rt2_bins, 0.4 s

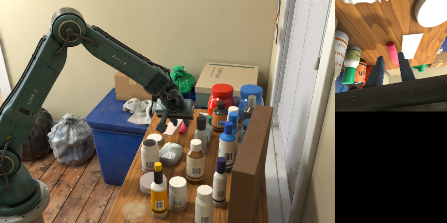R 530 -32 49, 47 33 -82, -64 76 -7, 28. Camera -82 -863 656, 49 73 -48, 83 -56 -1

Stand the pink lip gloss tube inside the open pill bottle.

0 129 130 120 128 128 128 191
